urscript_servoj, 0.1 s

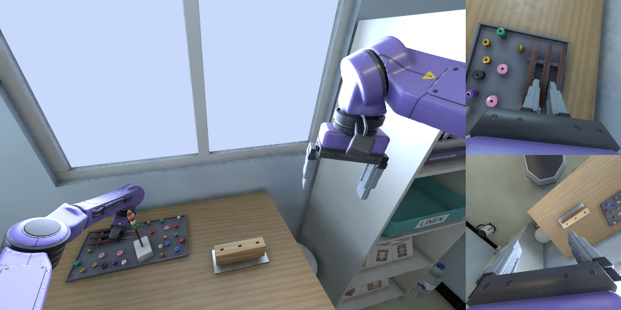R joints 140 24 69 80 90 124 -172, 478 -100 449, 0 0 -100, 0 100 0, 94. L joints 87 51 57 49 -68 -91 -32, 521 611 27, -23 44 -87, 89 46 0, 19. Torso joints 719. Base. Camera 138 22 699, 83 21 -51, 24 -97 0
servoj([2.4384, 0.4249, 1.1990, 1.3970, 1.5668, 2.1726, -3.0072]) # right
rq_move(0) # right
servoj([1.5219, 0.8856, 0.9962, 0.8551, -1.1942, -1.5890, -0.5601]) # left
rq_move(204) # left
set_torso([0.719])
set_base([0.000, 0.000, 0.0000])

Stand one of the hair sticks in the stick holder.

servoj([1.5212, 0.8850, 0.9963, 0.8537, -1.1939, -1.5885, -0.5611]) # left
rq_move(255) # left
set_base([0.000, 0.000, -0.0002])
